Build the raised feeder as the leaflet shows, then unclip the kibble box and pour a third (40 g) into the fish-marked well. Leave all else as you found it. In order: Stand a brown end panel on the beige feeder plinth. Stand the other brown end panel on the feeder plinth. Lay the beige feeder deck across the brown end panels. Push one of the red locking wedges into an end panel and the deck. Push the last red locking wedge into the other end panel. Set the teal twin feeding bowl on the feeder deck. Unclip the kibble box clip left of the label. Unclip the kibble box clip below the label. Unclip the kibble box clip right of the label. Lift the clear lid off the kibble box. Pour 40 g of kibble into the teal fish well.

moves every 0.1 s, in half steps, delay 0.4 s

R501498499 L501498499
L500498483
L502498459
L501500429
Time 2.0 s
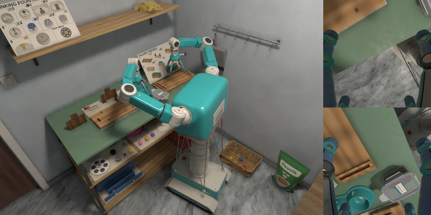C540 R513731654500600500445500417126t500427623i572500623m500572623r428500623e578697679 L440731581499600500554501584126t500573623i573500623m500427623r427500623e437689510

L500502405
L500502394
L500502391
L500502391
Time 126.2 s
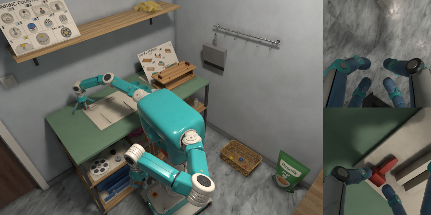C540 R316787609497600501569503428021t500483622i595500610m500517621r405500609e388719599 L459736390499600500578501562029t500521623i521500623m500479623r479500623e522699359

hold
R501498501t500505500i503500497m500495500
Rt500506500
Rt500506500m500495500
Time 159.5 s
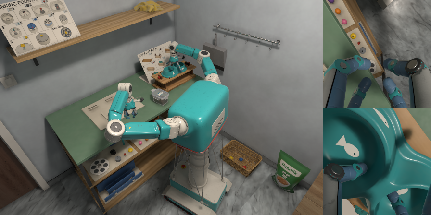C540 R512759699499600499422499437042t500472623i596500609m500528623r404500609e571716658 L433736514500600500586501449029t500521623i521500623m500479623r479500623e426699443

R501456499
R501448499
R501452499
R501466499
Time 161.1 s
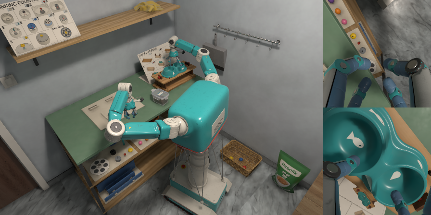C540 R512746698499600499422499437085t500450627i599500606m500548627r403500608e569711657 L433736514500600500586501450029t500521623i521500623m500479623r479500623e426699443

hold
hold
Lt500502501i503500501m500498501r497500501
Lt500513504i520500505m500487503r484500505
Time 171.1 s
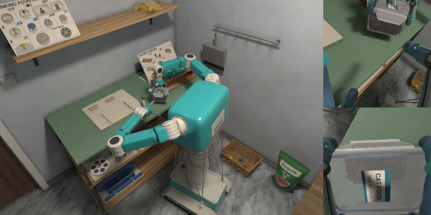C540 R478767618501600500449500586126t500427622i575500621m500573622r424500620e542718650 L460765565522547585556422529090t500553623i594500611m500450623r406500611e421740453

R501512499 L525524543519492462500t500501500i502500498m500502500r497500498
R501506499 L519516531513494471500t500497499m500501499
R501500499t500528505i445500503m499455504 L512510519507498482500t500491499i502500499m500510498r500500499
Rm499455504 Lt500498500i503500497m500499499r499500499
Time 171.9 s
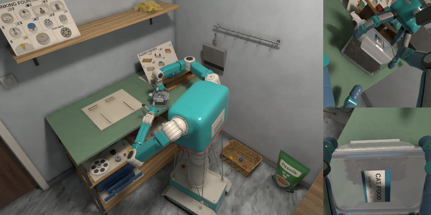C540 R478777617500600500449500586126t500427622i575500621m500573622r424500620e542723651 L470775584525511596503401510068t500542622i594500611m500461622r405500610e440780463

R503498503500506500500i445499503m499456504r557499503 L504500513t500494499i497500502m500508498r499500499
R503498503500508500500i445499503m498456504r557499503 L507500524t500497497i501500500m500503498r497500497e507502524
Ri445499503m498456504r557499503 L509502533t500493499i499500501m500510498r498500498e509504533
Ri445499503m498456504r557499503 L511504537t500502498i502500499m500498498r497500497e511506537
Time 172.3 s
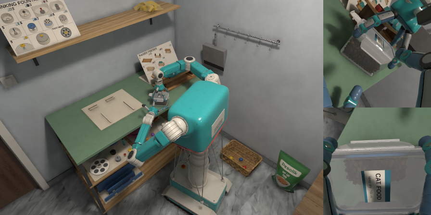C540 R478777617500600500449500586126t500427622i575500621m500573622r424500620e542723651 L470775584525510596502401510069t500541622i596500609m500459622r407500611e440781463

Ri445499503m498456504r557499503 L509506538t500499495m500500495e512508538
Ri444499503m498456504r557499503 L511504540501498501500t500497498i499500501m500505498r497500498e511506540
Ri444499503m498456504r557499503 L511504540t500501499i499500500m500499498r496500497e511506540
Ri444499503m498456504r558499503 L509506538t500498497i500500499m500502495
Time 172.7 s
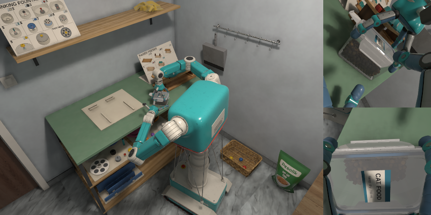C540 R478777618500600500452500588126t500427622i575500621m500573622r424500620e542723651 L471776589525510596503401510058t500536620i596500609m500465620r407500612e441781468

Ri444499503m498456504r558499503 L509504538t500498495i501500499m500500495
Ri444499503m498456504r558499503 L509502536t500497495m500502495
Ri444499503m498456504r558499503 L508502526t500497497m500503498
Ri444499503m498456504r558499503 L505502514t500498498
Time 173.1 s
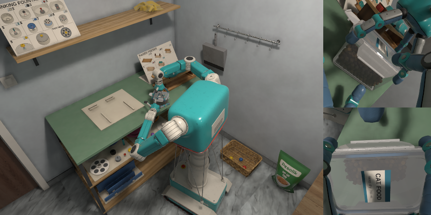C540 R478777618500600500452501588126t500427622i575500621m500573622r424500620e542723651 L473778597524510596503401510053t500535618i595500610m500468617r406500610e443783477

Ri444499503m498457504r558499503 L503500506t500498499
Ri444499503m498457504r558499503 Lt500497499
Rt500527505i444499503m498457504r558499503 L501496499t500497500i497500502m500508497r501500500
Ri444499503m498457504r558499503 Lt500501500i501500500m500501500r499500499
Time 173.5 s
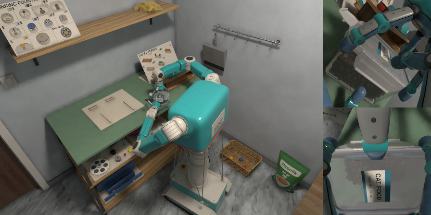C540 R478777618500600500452501588126t500427622i575500621m500573622r424500620e542723651 L474779605524510596503401510049t500532613i596500608m500469611r405500610e446783484

Ri444499503m498457504r558499503 Lt500500499i500500501m500503499
Ri444499503m498457504r558499503 Lt500500499i502500499m500497501
Ri444499503m498457504r559499503 L501498501t500499500r497500497
Ri444499503m498457504r559499503 L501498504r497500497
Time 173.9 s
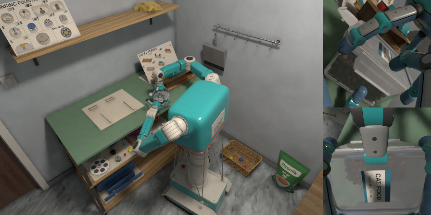C540 R478777618500600500452501588126t500427622i575500621m500573622r424500620e542723651 L474779606524510597503401510043t500529611i595500609m500472611r406500610e446783485

Ri443499503m498457504r559499503 L504496507
Ri443499503m498457504r559499503 L506496509r498500498
Ri443499502m498457504r559499502 L504498510
Ri443499502m498457504r559499502 L504498510
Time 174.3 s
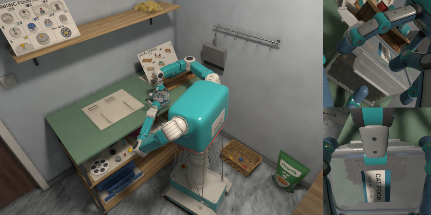C540 R478777618500600500452501588126t500427622i575500621m500573622r424500620e542723651 L474779606524510597503401510043t500529611i596500609m500473611r406500611e446783485

R501496499i443499502m498458504r559499502 L501496499m500499501r498500498
Ri443499502m498458504r559499502
Ri443499502m498458504r559499502 L500498497
Ri443499502m498458504r559499502 Lr498500498
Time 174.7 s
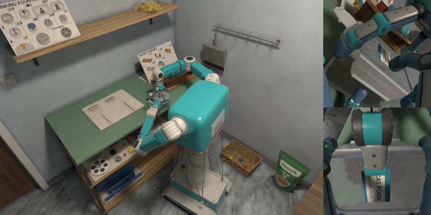C540 R478777618500600500452500588126t500427622i575500621m500573622r424500620e542723651 L475779608524510597503401510043t500529611i596500609m500472610r407500611e447783487

Ri443499502m498458504r559499502
Ri443499502m498458504r559499502 Lr498500498
Ri443499502m498458504r559499502 Lt500496500m500502501r496500496
Ri443498502m498458504r560498502 Lt500494500m500505500
Ri443498502m498458504r560498502 Lt500494500
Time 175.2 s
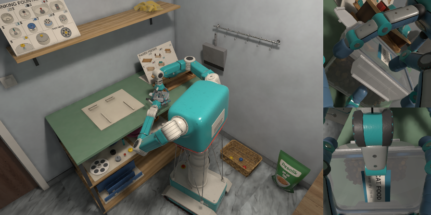C540 R478776618500600500452500588126t500427622i575500621m500573622r424500620e542723651 L475779608524510597503401510044t500529611i596500609m500472611r408500612e447783487

Ri443498502m497458504r560498502 Lt500496500m500505500
Ri443498502m497458504r560498502 Lt500501500m500505500
Ri443498502m497458504r560498502
Ri443498502m497458504r560498502 Lm500505500
Ri443498502m497459504r560498502 Lm500504501
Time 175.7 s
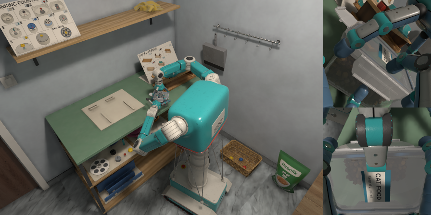C540 R478776618500600500452500588126t500427622i575500621m500573622r424500620e542723651 L475779608524510597503401510036t500524611i596500609m500475611r408500612e447783486

Ri442498502m497459504r560498502 L503496500501500499500m500504501
Ri442498502m497459504r560498502 Lm500504501
Ri442498502m497459504r560498502 Lm500505501
Ri442498502m497459504r560498502
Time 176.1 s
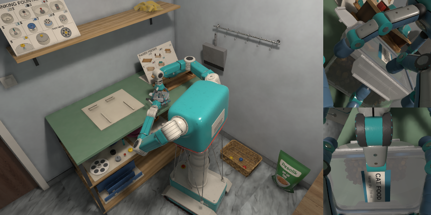C540 R478776618500600500452500588126t500427622i575500621m500573622r424500620e542723651 L475779608524510596503401510032t500525611i596500609m500479611r408500612e446783486

Ri442498502m497459504r561498502 Lt500498499m500501500
Rt499526504i442498502m497459504r561498502 Lt500492497i499500501m500508495r497500497
Rt499526504i442498502m497459504r561498502 Lt500485492i497500503m500517487r499500499
Ri442498502m497459504r561498502 Lt500481487i494500505m500524478r502500501
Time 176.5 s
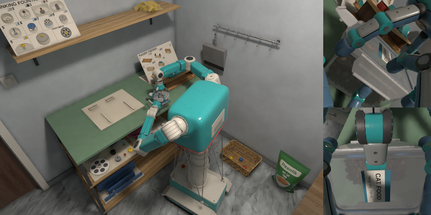C540 R478776618500600500452500588126t500427622i575500621m500573621r424500620e542723651 L475780608524510597503400510028t500525612i596500609m500484611r408500612e447783486

Rt499526505i442498502m497459504r561498502 Lt500482488i494500505m500524480r503500503
Rt499526505i442498502m497460504r561498502 Lt500482488i494500504m500522481r503500503
Rt499526505i442498502m497460504r561498502 Lt500484490i495500504m500518487r502500502
Rt499526505i442498502m497460504r561498502 Li494500504m500518486
Rt499526505i442498502m497460504r561498502 Lt500484489i494500504m500518485r502500501
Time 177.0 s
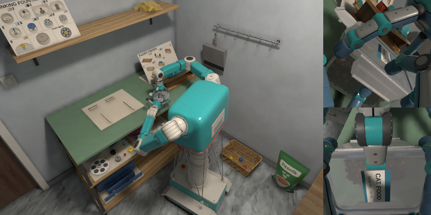C540 R478776618500600500452501588126t500427622i575500621m500573622r424500620e542723651 L475779608524509597502400509020t500521610i594500611m500488609r410500614e447783487

Rt499526505i442498502m497460505r561498502 Li496500503r502500501
Rt499526505i442498502m497460505r561498502 L500504497491500503500i496500502m500518483r503500502
Rt499526505i442498502m497460505r561498502 L500504494483500505500r504500502
Rt499526505i442498502m497460505r561498502 L500504494477500505500i499500500
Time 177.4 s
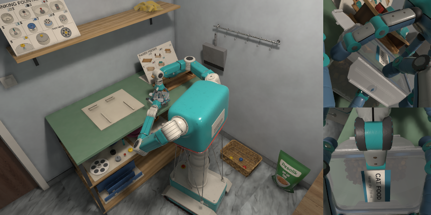C540 R478777618500600500452500588126t500427622i575500621m500573622r424500620e542723651 L475778608524508597502400508013t500519610i587500616m500492607r414500617e447783487

Rt499526505i441498502m497460505r561498502 L499502493477500505500t500485490i499500501m500516486r501500501
Rt499526505i441498502m497460505r561498502 L499496493484500504500t500493496i500500501m500508495r498500499
Rt499526505i441498502m497460505r561498502 L502486493491500503500t500500499i500500501m500500501
Rt499526505i441498502m497461505r562498502 L500484492t500501498m500498500
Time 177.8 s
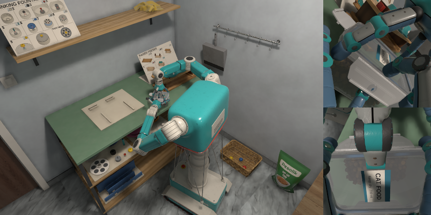C540 R478776618500600500452500588126t500427622i575500621m500573622r424500620e542723651 L475779607524513596504401513013t500519610i581500619m500492607r417500619e446782487

Rt499526505i441498502m497461505r562498502 L500488489t500503498i501500499m500497499
Rt499526505i441498502m497461505r562498502 L500490486t500504499i501500499m500498498r499500499
Rt499526505i441498502m497461505r562498502 L497490483t500501500r499500499
Rt499526505i441498502m497461505r562498502 L496488484t500499500m500499499r499500499
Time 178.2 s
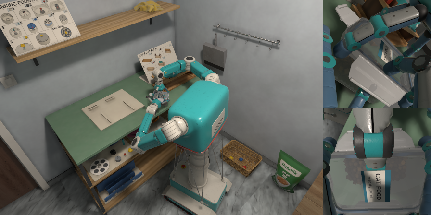C540 R478776618500600500452501588126t500427622i575500621m500573622r424500620e542723651 L475778606524524594506403524015t500520612i582500620m500492608r418500619e443779488

Rt499526505i441498502m497461505r562498502 L497486486
Rt499526505i441498502m497461505r562498502 L497486489
Rt499526505i441498502m497461505r562498502 L499486490i499500500r495500497
Rt499526505i441498502m497461505r562498502 L499492487
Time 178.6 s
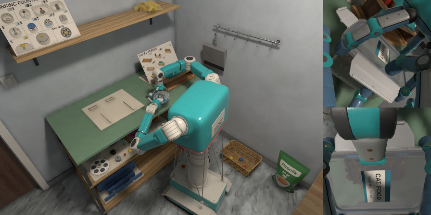C540 R478776618500600499452501588126t500427622i575500621m500573622r424500620e543723651 L474776604524525594506403524021t500523610i582500619m500488608r422500622e442779486

Rt499526505i441497502m497462505r562498502 L498500477t500501501i502500499m500497501
Rt499526505i441497502m497462505r562497502 L489512457t500508501i508500495m500486503r489500493
Rt499526505i441497502m497462505r562497502 L484524440i510500493m500486503r484500489e487502432
Rt499526505i441497502m497462505r562497501 L490518452i510500493m500488502r486500491
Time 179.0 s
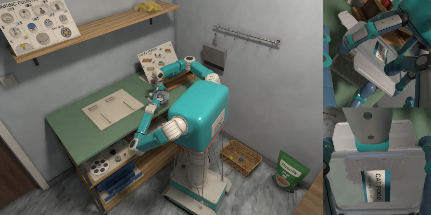C540 R478776618500600500452501588126t500427622i575500621m500573622r424500621e542723651 L473774601524525594506403524021t500521610i582500619m500487608r424500623e441778484

Rt499526505i441497502m497462505r562497501 L498506480t500502500i508500494m500494501
Rt499526505i441497502m497462505r562497501 Li505500496r496500497
Rt499526505i440497502m497462505r562497501 Li503500498r495500495
Rt499526505i440497502m497462505r562497501 Lr495500496
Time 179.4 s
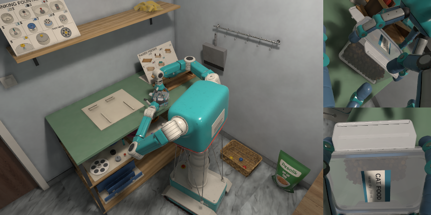C540 R478776618500600500452501588126t500427622i575500621m500573622r424500621e542723651 L471777593523525594506403524036t500527611i587500616m500478610r417500619e440779475

R501494499500504500500t499526505i440497502m497462505r563497501 Lm500499500
R501490499500512500500t499526505i440497502m497462505r563497501
R501490499500532500500t499526505i440497502m497462505r563497501 L501498499
R501490499500552500500t499526505i440497502m497463505r563497501
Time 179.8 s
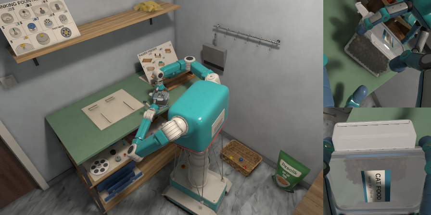C540 R478776618500600500452501588126t500427622i575500621m500573622r424500620e542723651 L471778590524525594506403524044t500529611i595500610m500472611r407500612e439779472

R501492499499564501500t499526505i440497502m497463505r563497501
R501494499500568503500t499526505i440497502m497463505r563497501
R504496499500566500500t499526505i440497502m497463505r563497501
R504496499500566500500t499526505i440497502m497463505r563497501
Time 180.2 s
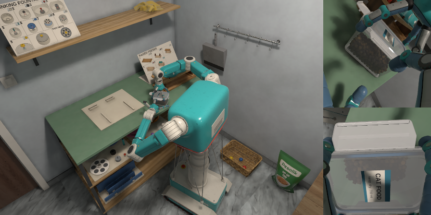C540 R478776618501600500463501593126t500427622i575500621m500573622r424500621e542722651 L471778590524525594506403524044t500529611i596500609m500471611r405500609e439779472

R501496499500566500500t499526505i440497501m497463505r563497501
R501496499500566500500t499526505i440497501m497463505r563497501
R503496497500568500500t499526505i440497501m497463505r563497501
R503496497500568500500t499526505i440497501m497463505r563497501
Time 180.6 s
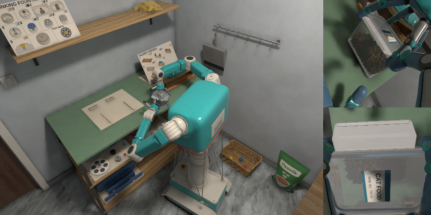C540 R478775618500600499511501599126t500427622i575500621m500573622r424500621e543722651 L471778590524525594506403524044t500529611i596500609m500471611r405500609e439779472

R501496499500566500500t499526505i440497501m497463505r563497501
R501498499500564500500t499526505i440497501m497464505r563497501
R501502499500544500500t499526505i440497501m497464505r563497501 L504498507504500499500
R503504497t499526505i440497501m497464505r563497501 L505500517509500497500
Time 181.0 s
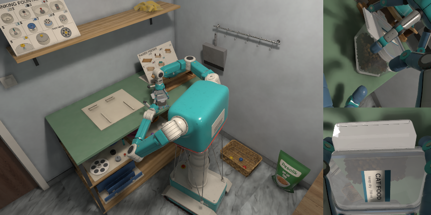C540 R478775618500600500558500581126t500427622i575500621m500573622r424500621e543722651 L471778590524525594506403524044t500529611i596500609m500471611r405500609e439779472

R503502500t499526505i439497501m497464505r563497501 L508502528513500496500
Rt499526505i439497501m497464505r564497501 L511502537516500496500
Rt499526505i439497501m496464505r564497501 L511502534516500496500
Rt499526505i439497501m496464505r564497501 L507502524511500497500
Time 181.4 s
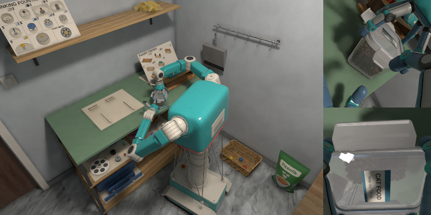C540 R478776617500600500587500549126t500427622i575500621m500573622r424500621e543722651 L471778591524523594506403523044t500529611i596500609m500471611r405500609e440779472

R501498499t499526505i439497501m496464505r564497501 L504500513507500499500
Rt499526505i439497501m496464505r564497501
Rt499526505i439497501m496464505r564497501
Rt499526505i439497501m496465505r564497501
